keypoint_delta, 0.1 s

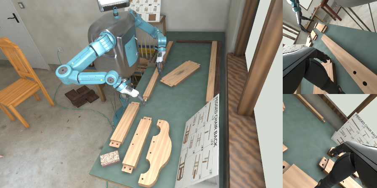R -139 768 811, 0 100 0, 94 0 -33, 96, tips 15 -12 123, 21 106 124, 4 106 125. L 67 829 1258, 19 98 -9, 39 0 92, 96, tips 15 12 123, 21 -106 124, 4 -106 125. Base. Camera 896, -8 65 75, 99 13 0

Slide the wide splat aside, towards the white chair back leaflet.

R500500500 L500501500501500499499501500 B500500500
